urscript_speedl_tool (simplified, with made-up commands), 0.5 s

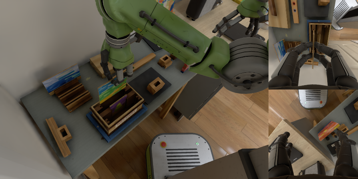R 456 406 565, 0 100 0, -100 0 -4, 126, tips 18 -74 147, 18 74 147, -18 74 147, -18 -74 147. L -12 436 329, -1 100 0, 67 0 -74, 0, tips 18 7 146, 18 -7 146, -18 -7 146, -18 7 146. Base. Camera 649, 9 83 54, 99 -11 0

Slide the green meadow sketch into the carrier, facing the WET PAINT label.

right: speedl(in_tool([0.000, 0.001, 0.000, 0.00, 0.00, 0.00]), a=5)
right: rq_move(0)
right: set_thumb([0.000, 0.000, 0.000])
right: set_index([0.000, 0.000, 0.000])
right: set_middle([0.000, 0.000, 0.000])
right: set_ring([0.000, 0.000, 0.000])
left: speedl(in_tool([0.000, 0.002, 0.024, 0.00, 0.00, 0.00]), a=5)
left: rq_move(255)
left: set_thumb([0.000, 0.000, 0.000])
left: set_index([0.000, 0.000, 0.000])
left: set_middle([0.000, -0.003, 0.002])
left: set_ring([0.000, 0.003, 0.002])
set_base([0.000, 0.000, 0.000])
